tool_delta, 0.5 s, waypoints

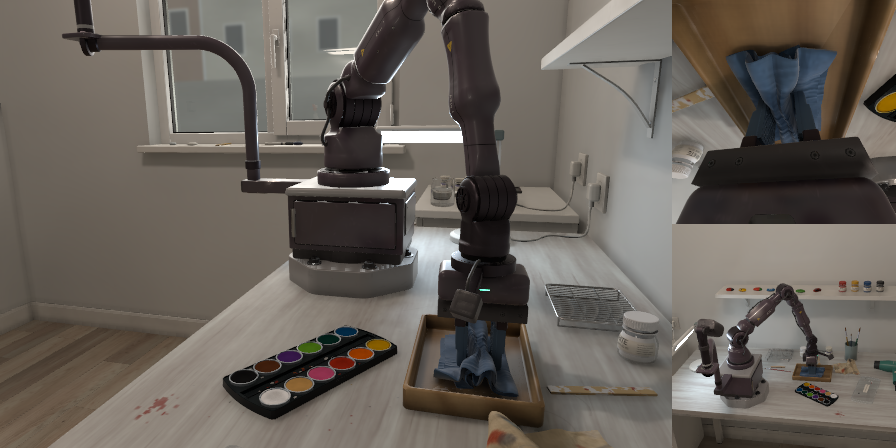R 163 271 528, 0 100 0, -97 0 24, 26. Camera 293, 0 21 98, 100 1 0

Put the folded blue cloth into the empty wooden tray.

R500501504500499500538
